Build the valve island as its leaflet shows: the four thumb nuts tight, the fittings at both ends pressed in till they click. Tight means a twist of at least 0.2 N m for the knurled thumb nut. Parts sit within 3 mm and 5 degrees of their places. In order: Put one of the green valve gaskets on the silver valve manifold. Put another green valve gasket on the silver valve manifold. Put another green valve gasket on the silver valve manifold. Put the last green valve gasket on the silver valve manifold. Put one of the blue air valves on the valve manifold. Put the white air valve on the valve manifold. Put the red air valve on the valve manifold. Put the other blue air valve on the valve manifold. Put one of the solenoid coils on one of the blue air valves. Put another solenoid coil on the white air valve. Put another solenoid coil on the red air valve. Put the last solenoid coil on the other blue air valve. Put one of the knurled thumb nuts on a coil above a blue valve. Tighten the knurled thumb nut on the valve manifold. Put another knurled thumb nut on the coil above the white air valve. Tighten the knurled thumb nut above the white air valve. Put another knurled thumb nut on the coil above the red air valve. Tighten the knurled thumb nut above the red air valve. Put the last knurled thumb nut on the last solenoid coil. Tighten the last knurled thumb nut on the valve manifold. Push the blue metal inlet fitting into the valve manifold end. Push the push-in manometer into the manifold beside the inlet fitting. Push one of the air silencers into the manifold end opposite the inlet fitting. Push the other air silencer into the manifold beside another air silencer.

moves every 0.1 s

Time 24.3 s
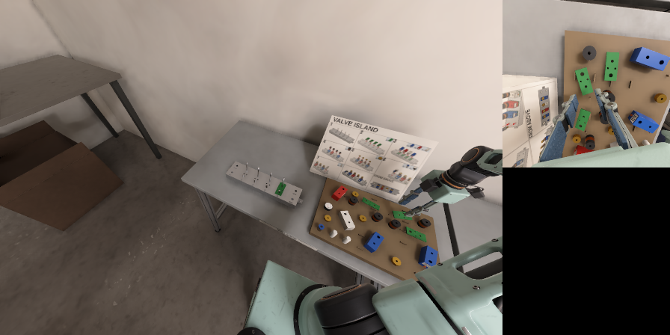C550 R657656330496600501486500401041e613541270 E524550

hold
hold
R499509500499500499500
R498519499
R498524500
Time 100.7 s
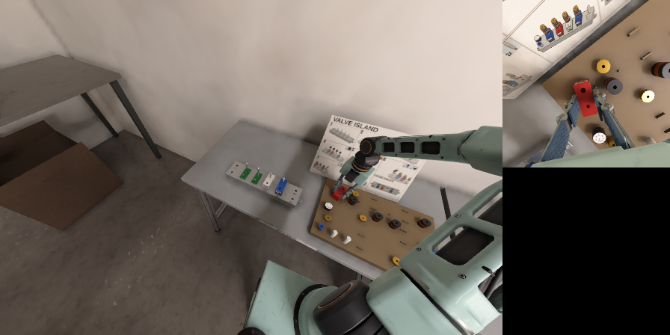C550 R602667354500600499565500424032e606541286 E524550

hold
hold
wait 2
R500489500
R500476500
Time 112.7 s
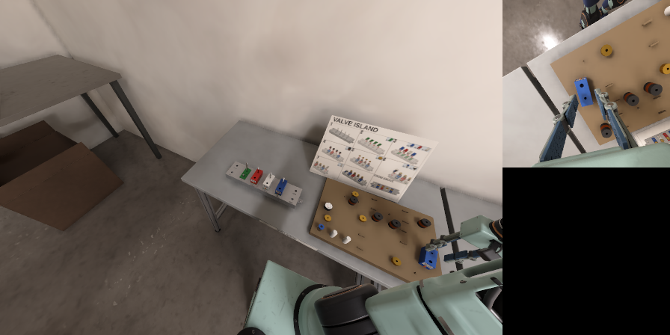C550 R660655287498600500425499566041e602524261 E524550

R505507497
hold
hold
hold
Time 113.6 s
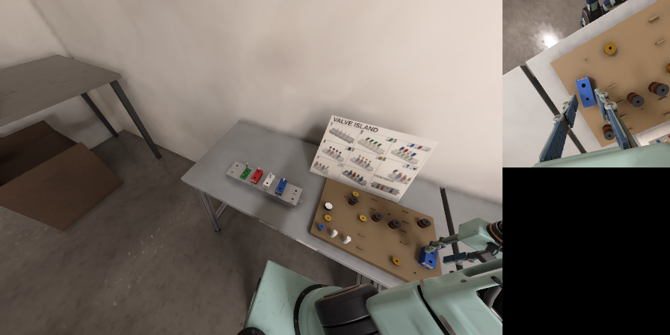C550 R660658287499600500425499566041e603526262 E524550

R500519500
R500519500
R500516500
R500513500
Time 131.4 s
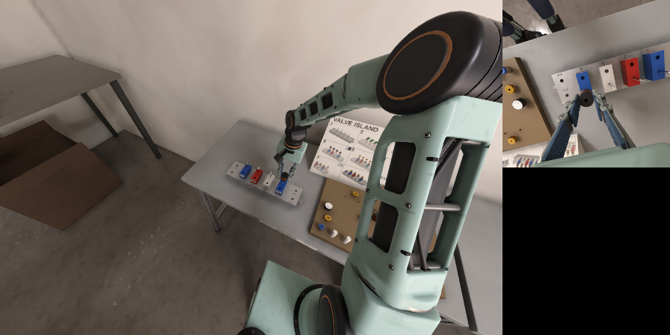C550 R537648364500600499412500548030e552519300 E524550

R500506500
R500513500
R500517500
R500517500
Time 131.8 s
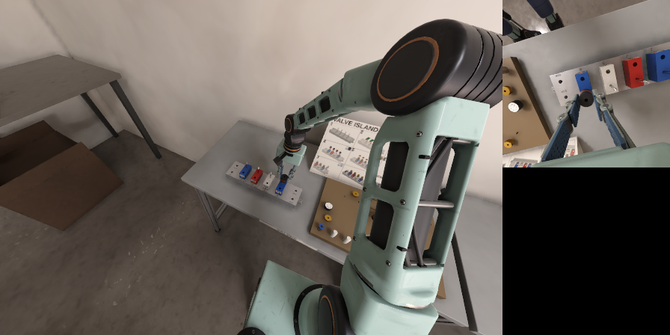C550 R537652364500600499412500548030e552521303 E524550

R500513500
R500509500
hold
hold
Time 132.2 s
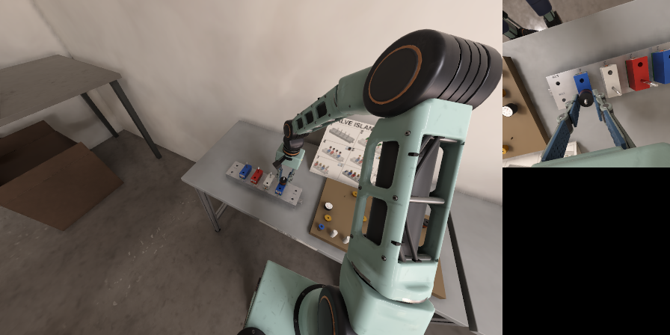C550 R537656364500600499412500548030e552523305 E524550

hold
R500500500500500500515
R500500500500500500510
hold
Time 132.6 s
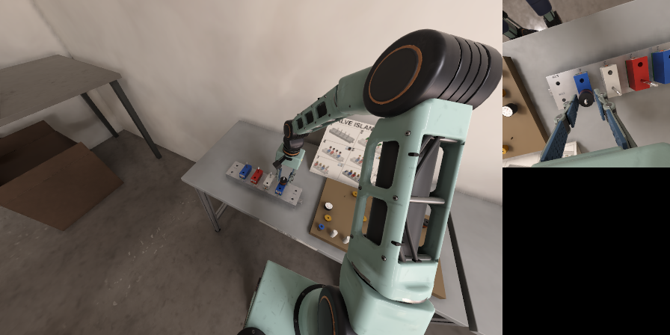C550 R537656364500600499412500548040e552523305 E524550

hold
hold
hold
R500490500
R501480499
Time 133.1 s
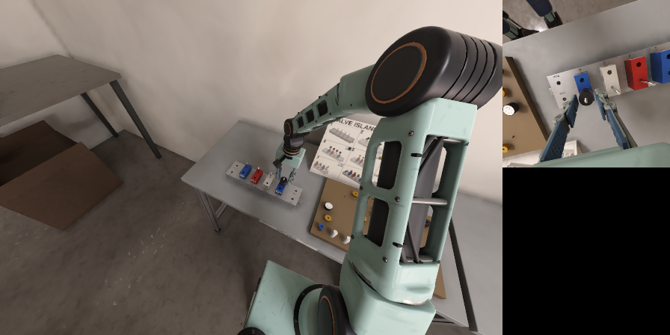C550 R537653364500600499412500548040e552523304 E524550

R507472497
R515471493
R530480488
R543492483
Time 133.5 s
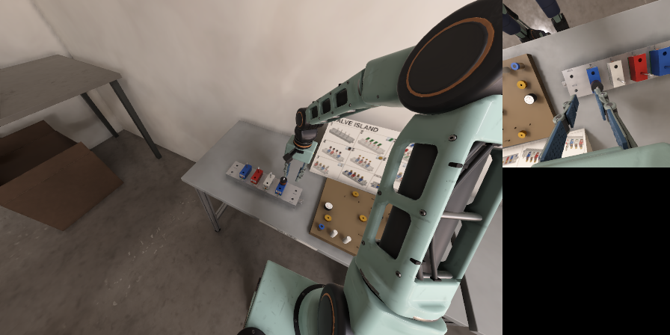C550 R547644360500600500412500548040e554516296 E524550

R549498481
R550500480
R550500479
R550500479
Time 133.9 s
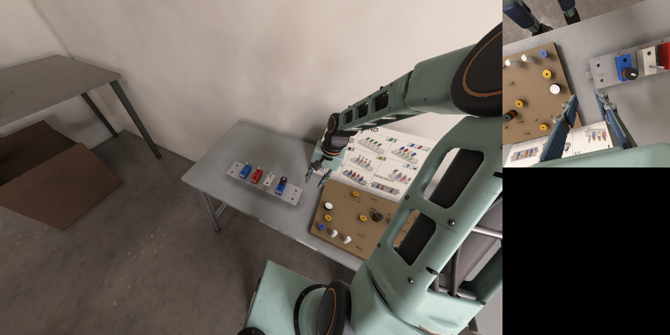C550 R568643351499600500412500548040e562513288 E524550

R549500480
R549500480e520499487
R549500480
R550501479
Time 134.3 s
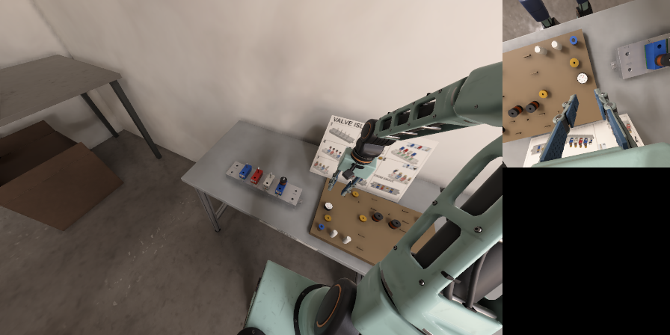C550 R589644343499600500412499548040e570513282 E524550

R549501480
R549500480
R549502480
R550505480
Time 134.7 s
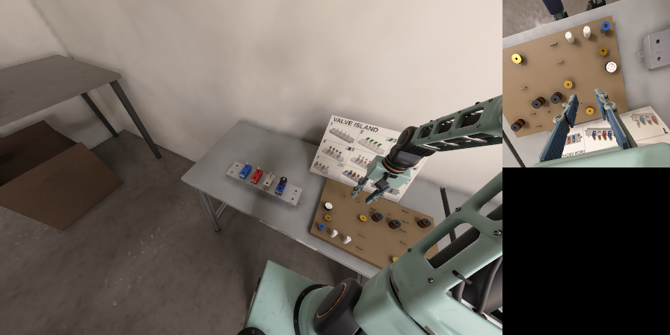C550 R611644334499600500412499548040e579514278 E524550

R548510480
R546515482
R538519485
R529521488
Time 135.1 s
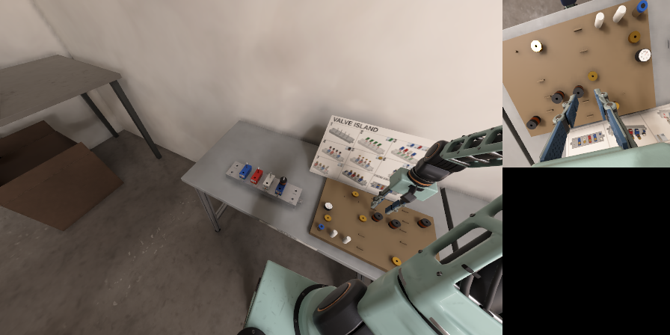C550 R627650328499600500412499548040e589520277 E524550

R518518492
R510512496
R505506498
hold
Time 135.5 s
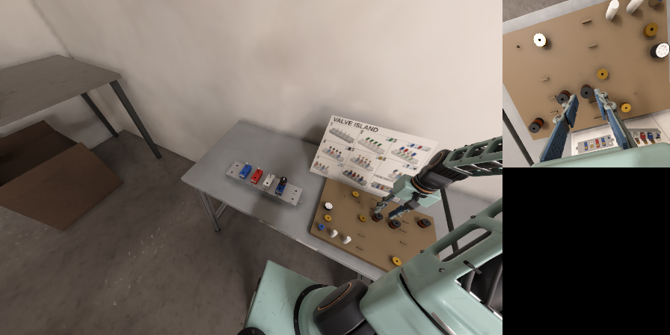C550 R633656325499600500412500548040e594523277 E524550

R500500500
hold
hold
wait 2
R500507500
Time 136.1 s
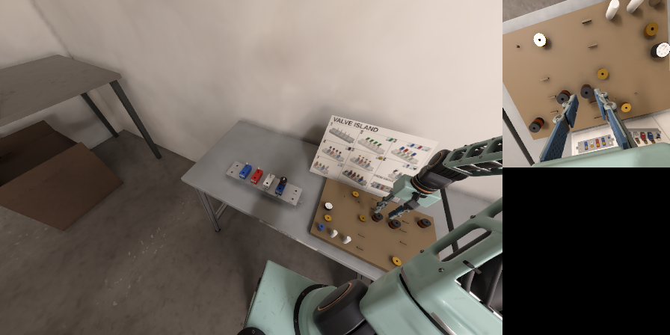C550 R633656325500600500412500548040e593523278 E524550

R500515500
R500520501
R500520501
R500516500e509509503
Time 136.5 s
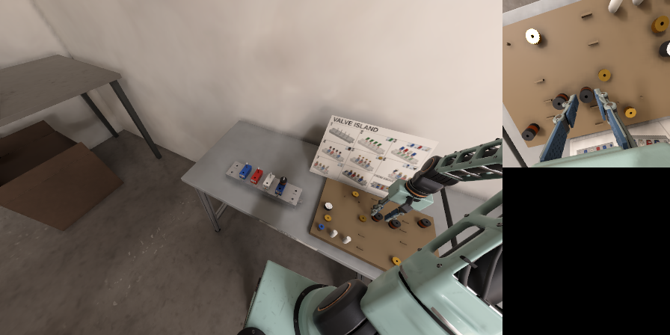C550 R633663325499600499412500548040e596527280 E524550

R500513500
R500507500
hold
hold
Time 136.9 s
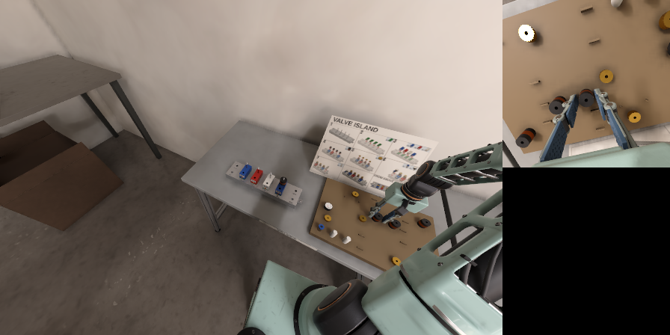C550 R633667325500600499412500548040e598529281 E524550

hold
R500500500500500500481
hold
hold
hold
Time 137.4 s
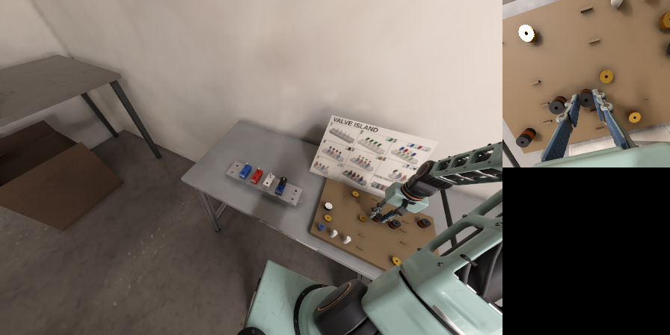C550 R633667325500600500412500548030e598529281 E524550

hold
hold
hold
hold
R500489500
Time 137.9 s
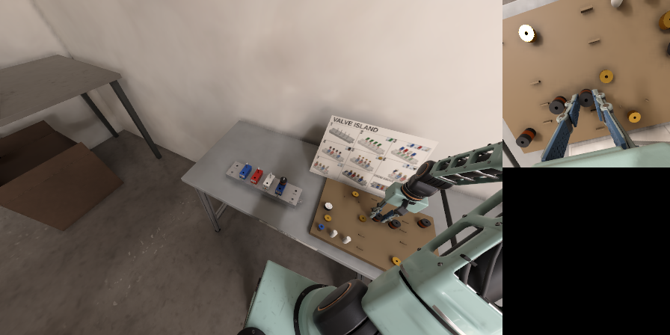C550 R633667325499600499412500548030e598529281 E524550

R499477500
R496462501
R491454503
R478455509
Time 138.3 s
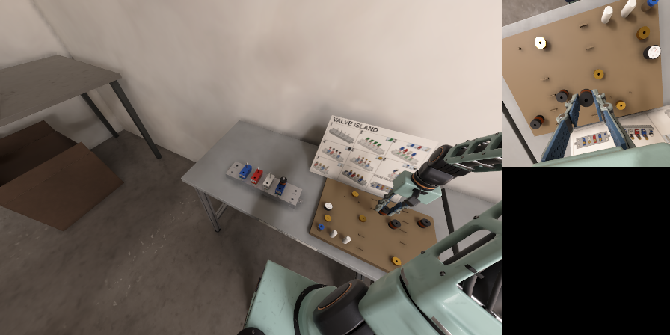C550 R630650326500600500412500548030e591521276 E524550

R465465515
R456479520
R450491522
R448497522
